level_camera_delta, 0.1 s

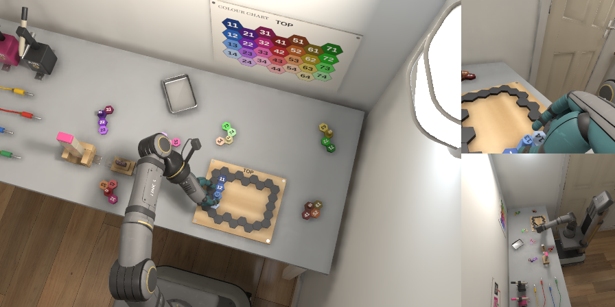R -44 1300 305, 55 83 12, 25 -2 -97, 15, tips 13 20 105, 13 59 106, 5 36 60. Base. Camera 2144, 0 95 30, 100 0 0

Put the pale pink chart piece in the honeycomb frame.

R484474513500482501501t500499500i500500500m500500501 B500500500
